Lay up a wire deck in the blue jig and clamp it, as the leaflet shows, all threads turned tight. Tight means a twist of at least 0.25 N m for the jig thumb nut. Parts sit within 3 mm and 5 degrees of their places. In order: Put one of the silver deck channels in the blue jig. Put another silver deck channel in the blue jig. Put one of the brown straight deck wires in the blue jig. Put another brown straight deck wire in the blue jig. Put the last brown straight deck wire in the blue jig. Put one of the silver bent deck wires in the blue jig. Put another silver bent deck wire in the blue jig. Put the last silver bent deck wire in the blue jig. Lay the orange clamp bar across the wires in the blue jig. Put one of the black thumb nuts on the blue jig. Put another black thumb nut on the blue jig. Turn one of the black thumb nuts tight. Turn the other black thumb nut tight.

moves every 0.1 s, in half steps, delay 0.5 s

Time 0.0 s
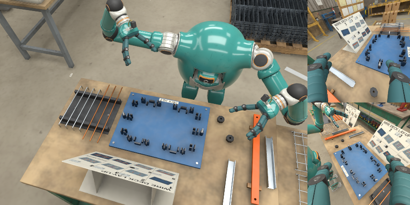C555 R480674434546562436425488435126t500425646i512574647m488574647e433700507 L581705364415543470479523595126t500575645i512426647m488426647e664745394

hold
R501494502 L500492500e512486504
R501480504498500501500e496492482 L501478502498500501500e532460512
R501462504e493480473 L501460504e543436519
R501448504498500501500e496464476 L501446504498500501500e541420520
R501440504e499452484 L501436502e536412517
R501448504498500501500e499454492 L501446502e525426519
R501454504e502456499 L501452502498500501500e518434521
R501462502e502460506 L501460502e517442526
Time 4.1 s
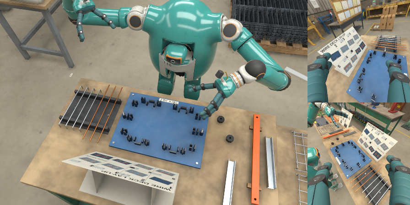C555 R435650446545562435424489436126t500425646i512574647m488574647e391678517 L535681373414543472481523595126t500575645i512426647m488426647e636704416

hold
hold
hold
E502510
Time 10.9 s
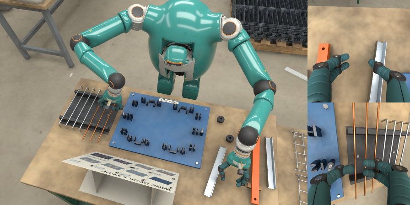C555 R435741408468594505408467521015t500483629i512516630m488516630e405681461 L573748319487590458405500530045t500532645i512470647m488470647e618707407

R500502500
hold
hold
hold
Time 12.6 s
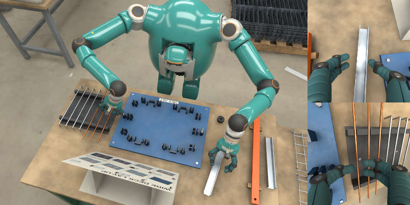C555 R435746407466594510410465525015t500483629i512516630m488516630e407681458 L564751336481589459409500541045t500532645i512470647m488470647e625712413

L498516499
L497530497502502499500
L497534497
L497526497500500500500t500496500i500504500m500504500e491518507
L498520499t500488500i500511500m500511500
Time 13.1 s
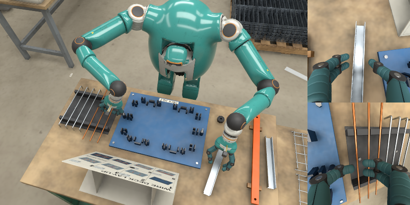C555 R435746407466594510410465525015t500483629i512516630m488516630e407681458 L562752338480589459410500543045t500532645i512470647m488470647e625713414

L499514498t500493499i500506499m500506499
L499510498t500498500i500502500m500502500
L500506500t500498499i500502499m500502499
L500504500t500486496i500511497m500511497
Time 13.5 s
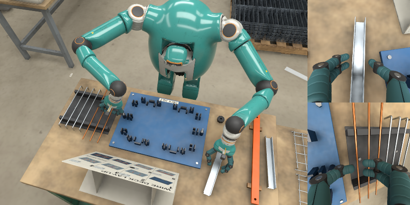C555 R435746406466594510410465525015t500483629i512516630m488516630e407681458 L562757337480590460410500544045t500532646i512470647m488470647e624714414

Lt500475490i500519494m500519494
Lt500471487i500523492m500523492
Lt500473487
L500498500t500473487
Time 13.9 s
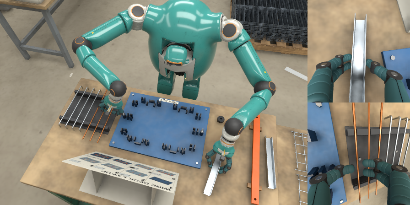C555 R435746407466594510410465525015t500483629i512516630m488516630e407681458 L562760337480590460410500544032t500525645i512476646m488476646e623717415

L500484500
L500464500t500475489i500520493m500520493
L496438501t500480492i500517495m500517495
L491424507500498500500t500477490i500519493m500519494
L475420521500496500500t500474488i500521492m500521492
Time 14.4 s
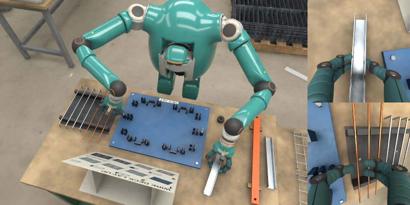C555 R435746407466594510410465525015t500483629i512516630m488516630e407681458 L562760337480590460410500544026t500521645i512478646m488478646e623717415

L454428536500496500500t500473487i500523491m500522491
L433452552500496500500
L421474561500496500500e458512485
L416490565500494500500m500522492
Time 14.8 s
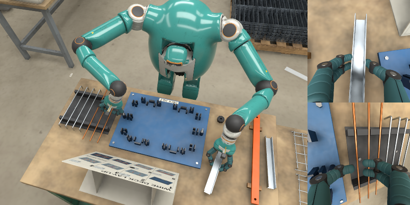C555 R435746406466594510410465525015t500483629i512516630m488516630e407681458 L561752337480590460410500544026t500521645i512478646m488478646e624714413

L416496563
L416498565500496500500
L416498565502496501500
L416498565502494501500e440492479
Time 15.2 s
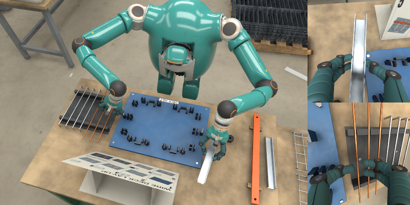C555 R435746406466594510410465525015t500483629i512516630m488516630e407681458 L550739346482590459409500541026t500521644i512478646m488478646e621709410

L414498565e443470474
L416498565500496500500e439462473
L417498567500496500500e433454475
L417500567502496499500e426458479
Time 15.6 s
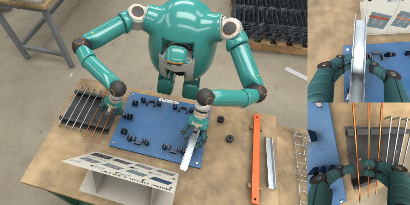C555 R435746406466594510410465525015t500483629i512516630m488516630e407681458 L532738360483589458407500537026t500521644i512478646m488478646e609713406

L416496565501496502500e419458485
L416500565501494502500e414470495
L416500565e409468500
L420504564502496499500e409474509
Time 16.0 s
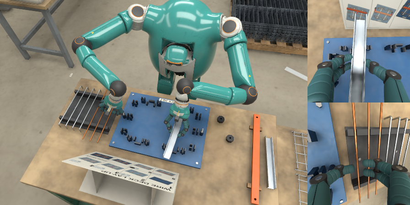C555 R435746406466594510410465525015t500483629i512516630m488516630e407681458 L514738373485590458406500534026t500521644i512478646m488478646e596708401

L425512560502496499500e414472513
L439528550500496500500e430486517
L456540535
L476542519
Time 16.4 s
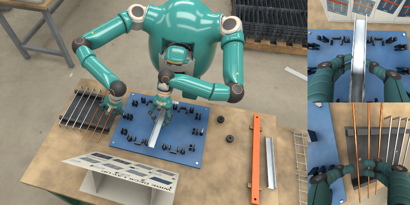C555 R435746406466594510410465525015t500483629i512516630m488516630e407681458 L496738387486589458405499530026t500521644i512478646m488478646e579700398

L490536509501500502500
L498520501
L501506502
hold
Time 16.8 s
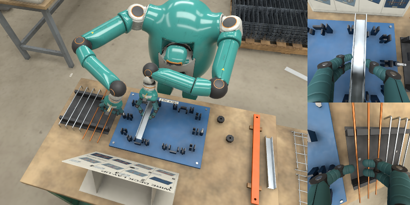C555 R434746407466594510410465525015t500483629i512516630m488516630e407681458 L480744400488590457404500527026t500521644i512478646m488478646e558696402

hold
L500498500
hold
hold
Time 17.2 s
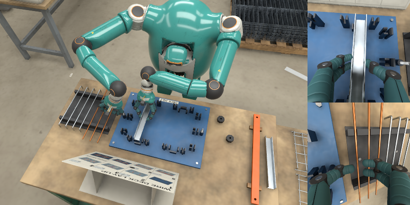C555 R435746406466594510410465525015t500483629i512516630m488516630e407681458 L479750401488590457404500527026t500521644i512478646m488478646e557699403

L501506498499498498500
L501514496
L501516498498498499500
L500516500
L501516502
L501514502
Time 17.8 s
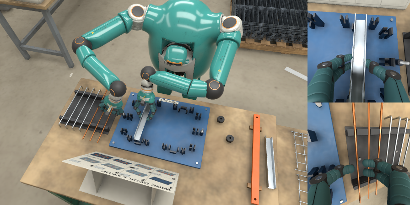C555 R435746406466594510410465525015t500483629i512516630m488516630e407681458 L479750401488590457404499527026t500521644i512478646m488478646e557699403

L500510500
L500510500t500480492i500517494m500517494
L500508500t500493498i500506499m500506499
L500506500t500501500i500499500m500499500
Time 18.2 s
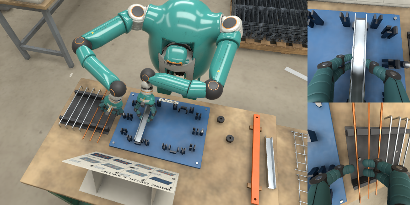C555 R435746406466594510410465525015t500483629i512516630m488516630e407681458 L479753400489589456403501526026t500521644i512478646m488478646e557700404

Lt500502500i500498500m500498500
Lt500503500i500497500m500497500
Lt500503500i500496500m500496500
hold
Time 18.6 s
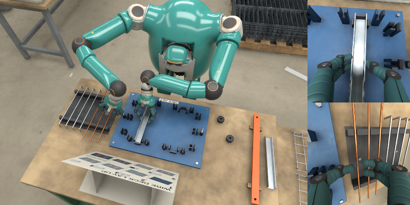C555 R435746407466594510410465525015t500483629i512516630m488516630e407681458 L479756400489589456403501526026t500521644i512478646m488478646e557702404

Lm500496500
L500496500t500504500i500496500m500493500
L502480499502500499500t500505500m500492501
L502460501m500495501
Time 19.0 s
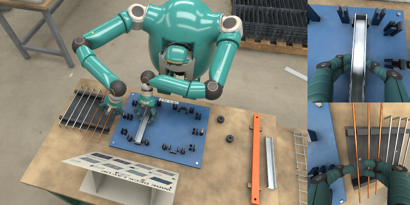C555 R435746407466594510410465525015t500483629i512516630m488516630e407681458 L479757400489589456403501526031t500524645i512476647m488476646e557702404

L510442499504500501500m500499501
L524432496506500500500t500502500i500499500m500501500
L552438484508500500500
L577454472508500500500
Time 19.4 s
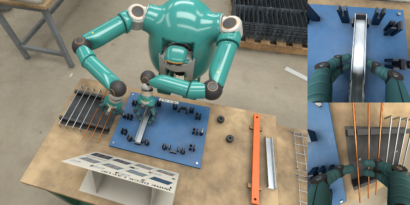C555 R435746407466594510410465525015t500483629i512516630m488516630e407681458 L479757400489589456403501526037t500527645i512472647m488473646e557702404

L594474464509500502500
L600490462509500502500e606504485
L601498460510500499500e608508493
L601500460510500499500
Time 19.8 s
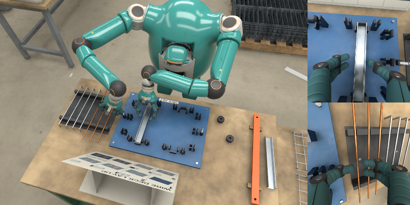C555 R435746407466594510410465525015t500483629i512516630m488516630e407681458 L483744400489591460403500526045t500531645i512470647m488468647e563695400

L601500460508500500500
L601500460508500500500
L599500460508500500500
L601500460508498500500
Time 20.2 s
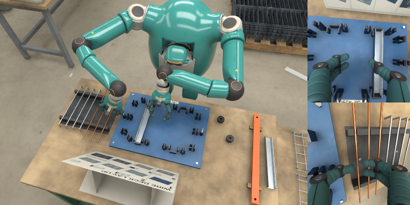C555 R435746407466594510410465525015t500483629i512516630m488516630e407681458 L500739393488593465403497526046t500532645i512469647m488469647e579694397

L601500460509498502500
L601500460511500501500
L601500460510500499500
L601500460508500500500
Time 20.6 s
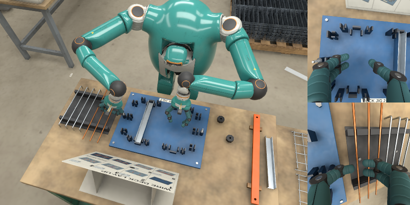C555 R435746407466594510410465525015t500483629i512516630m488516630e407681458 L525739384488595472403495526046t500532645i512469647m488469647e609693400

L599500460508500500500
L600500458508500500500
L600500458509500502500
L601500460509500502500
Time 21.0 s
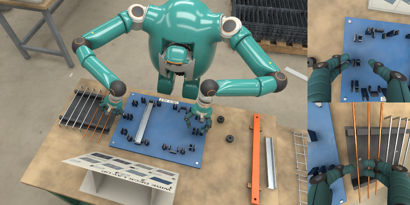C555 R435746407466594510410465525015t500483629i512516630m488516630e407681458 L544739376487597478403492525046t500532645i512469647m488469647e624690405

L601500460508500500500
L601500460508500500500
L601500460508500500500
L601500460508500500500
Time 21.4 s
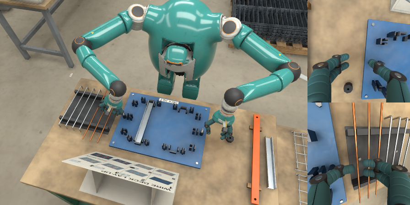C555 R435746407466594510410465525015t500483629i512516630m488516630e407681458 L568739367487598485403490524046t500532645i512469647m488469647e640684416

L601500460508500500500
L599502460509500502500
L595510459509500502500
L589522463508500500500
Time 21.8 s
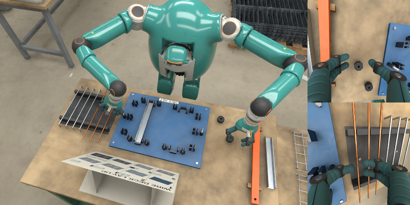C555 R435746407466594510410465525015t500483629i512516630m488516630e407681458 L588739359486599491404488524046t500532645i512469647m488469647e645682421

R500500500 L571540472506500498500
L549552480506500498500
L526550489
L509538495502500499500
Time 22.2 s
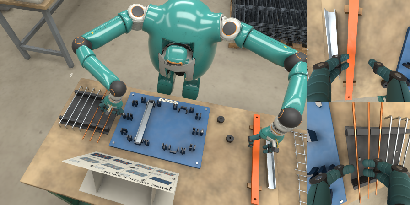C555 R435746407466594510410465525015t500483629i512516630m488516630e407681458 L609739351484599498404485523046t500532645i512469647m488469647e646681421

L502522499
hold
hold
hold
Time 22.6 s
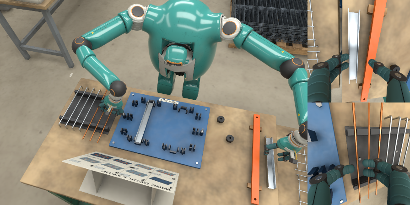C555 R435746407466594510410465525015t500483629i512516630m488516630e407681458 L625748344484599504404483522046t500532645i512469647m488469647e640687416

hold
L500514500
L501528502
L501532502
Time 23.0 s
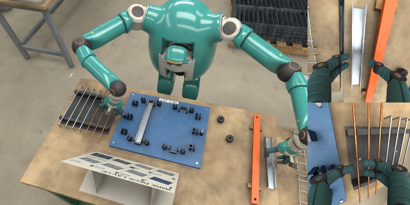C555 R435746407466594510410465525015t500483629i512516630m488516630e407681458 L626752344484599504404483522046t500532645i512469647m488469647e639688416

L500526500t500497501i500504500m500504500
L498520501t500489501i500512500m500512500
L500514500t500489500
L500508500t500493498i500506499m500506499
L500506500t500484494i500513496m500512496
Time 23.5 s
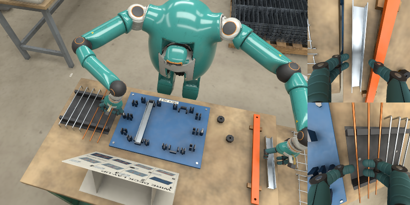C555 R435746407466594510410465525015t500483629i512516630m488516630e407681458 L626756344484599505404483522046t500532645i512469647m488469647e639690416

Lt500474488i500520492m500519492
Lt500472487i500522492m500521492
Lt500472487i500522492m500521492
hold
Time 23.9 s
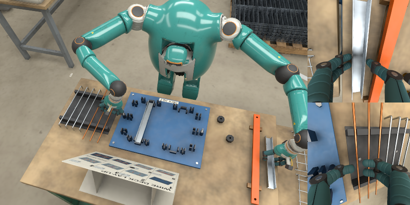C555 R435746407466594510410465525015t500483629i512516630m488516630e407681458 L626760344484599504404483522030t500524646i512478647m488477647e638692416

L500500500
L500484500
L500462500
L496434501
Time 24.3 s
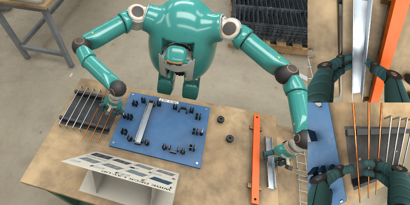C555 R435746407466594510410465525015t500483629i512516630m488516630e407681458 L626760344484599504404483522027t500523645i512479646m488479646e638692416

L487418506
L463418516
L437430526
L415454536500502500500
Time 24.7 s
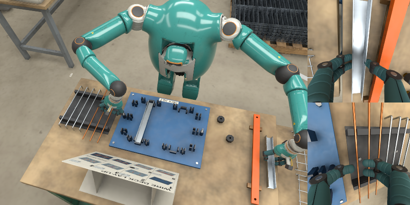C555 R435746407466594511410465525015t500483629i512516630m488516630e407681458 L626758344484599505404484522026t500522644i512478646m488478646e639691416

L405476541i500523491m500522492
L400492544
L398496543
L398500543502502501500
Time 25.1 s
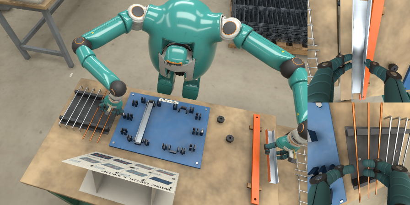C555 R435746407466594510410465525015t500483629i512516630m488516630e407681458 L621743347484599504404484522026t500522644i512478646m488478646e642684417

L396500543
L398498543501502502500
L398498543
L398498543500502500500
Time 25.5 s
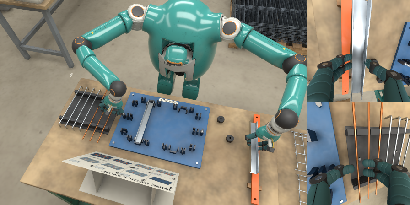C555 R435746407466594510410465525015t500483629i512516630m488516630e407681458 L600738355485599504404484522026t500522644i512478646m488478646e644682419

L398498543
L397498541501502502500t500474488m500523491
L398498543
L398498543
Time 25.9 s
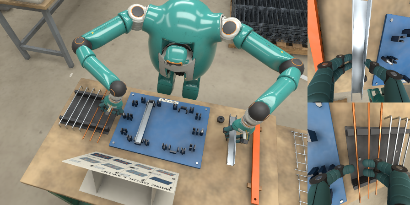C555 R435746407466594510410465525015t500483629i512516630m488516630e407681458 L575738366484599504404484524026t500522644i512478646m488478646e638685414

L398498543500502500500
L400504542
L405512541
L420526534501502502500
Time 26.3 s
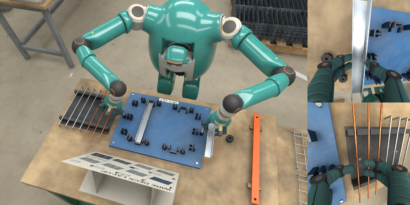C555 R435746407466594510410465525015t500483629i512516630m488516630e407681458 L556738374484599505405484525026t500522644i512478646m488478646e630688409

L442540524
L468544513
L487538506
L496520501
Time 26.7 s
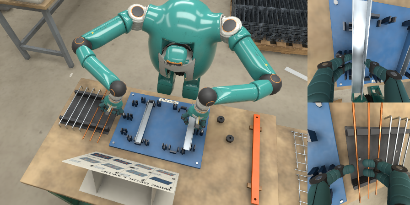C555 R435746407466594510410465525015t500483629i512516630m488516630e407681458 L534739383485599505405484526026t500522644i512478646m488478646e616691402

L500506500
hold
hold
L500498500t500475489i500524490
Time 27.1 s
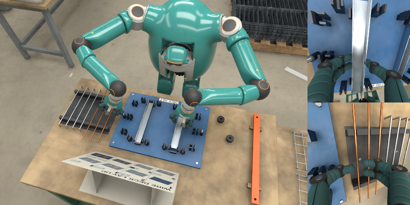C555 R435746407466594510410465525015t500483629i512516630m488516630e407681458 L523748387484599505405483526026t500522644i512478646m488478646e605697399

hold
hold
R498510501 L499506502498500492500
R496522499 L499514504496500487500
R492528500 L499516502497498490500
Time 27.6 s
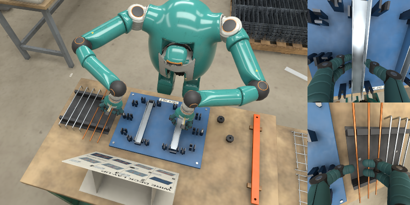C555 R435746407466594510410465525015t500483629i512516630m488516630e407681458 L523750387484599505405483526026t500522644i512478646m488478646e605698400

R492526500 L500514500
R492526502 L500514500498500499500
R492526502 L501514502
R492520502 L501512502500500500500
R496512501t500504500i500496500m500496500 L500512500t500481493i500518493m500518494
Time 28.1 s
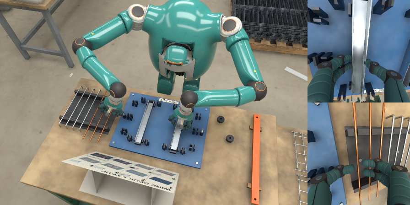C555 R434749406466594510410465525015t500483629i512516630m488516630e407682458 L523752388490599504404489527026t500522644i512478646m488478646e602698399

R498506501t500505500i500495500m500495500 L500508500t500493498i500506498m500506498
R498504501 L500504500t500501500i500499500m500499500
R498504501t500504500i500495500m500495500 Lt500502500i500498500m500498500
Ri500495500m500495500 Lt500503500i500497500m500497500
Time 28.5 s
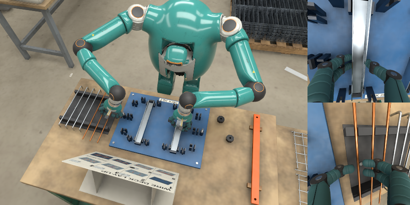C555 R432754407466594511410465525015t500483629i512516630m488516630e407685458 L523755388491600502404490526026t500522644i512478646m488478646e601700399

Rt500503500i500495500m500495500 Lt500503500i500497500m500497500
Rt500503500i500495500m500495500
Rt500502499i500498499m500498499 Li500498500m500498500
Rt500502498 Lt500502501i500498500
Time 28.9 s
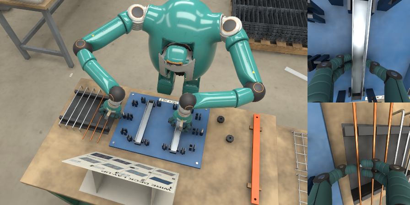C555 R432756407466594510410465525006t500488629i512511630m488511630e407686459 L523757388490599503404490526030t500524644i512476647m488476646e602701400

R500500500i500499498m500499498 L500496500t500504501i500497500m500497500
R500494500t500503498i500497498m500497498 L500482500i500497500m500497500
R500486500t500503499 L502464499t500503500
R500472500500498500500 L506446498498500499500
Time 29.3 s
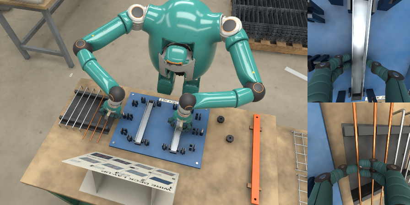C555 R432756407466594510410465525001t500490630i512507631m488507631e407686459 L523757388490600503404490526036t500526645i512474647m488474646e602701400

R502462499500496500500t500504498i500496499m500496499 L517436495
R512450497500484500500t500505497 L541438484496500499500
R524446496501472502500i500496498m500496498 L567450473496500499500
R540452493501466504500 L586468466496500499500
